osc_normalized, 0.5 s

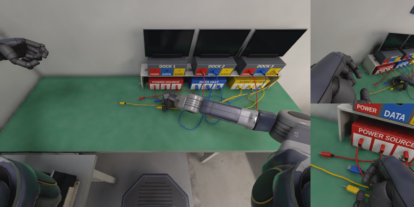R 514 -39 822, 0 47 -88, 100 0 0, 7, tips 18 31 106, 18 63 108, 6 43 74, -10 40 66, -21 39 60. L 479 386 1139, -16 -82 -56, -98 19 1, 12, tips 18 -28 107, 17 -66 108, 6 -43 74, -10 -40 66, -21 -39 59. Base. Head 0 54. Camera 107 1 1408, 59 0 -81, 0 -100 0

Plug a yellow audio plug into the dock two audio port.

[0.001, 0.060, -0.099, -0.001, -0.006, -0.006, 0.87, -0.001, 0.012, 0.002, -0.002, -0.015, 0.000, 0.000, 0.000, 0.000, 0.000, 0.000, 0.000, 0.000, 0.000, 0.000, 0.000, 0.000, 0.000, 0.000, 0.000, 0.000, 0.76, 0.000, 0.000, 0.000, 0.000, 0.000, 0.000, 0.000, 0.000, 0.000, 0.000, 0.000, 0.000, 0.000, 0.000, 0.000, 0.000, 0.000, 0.000, 0.000, 0.000]
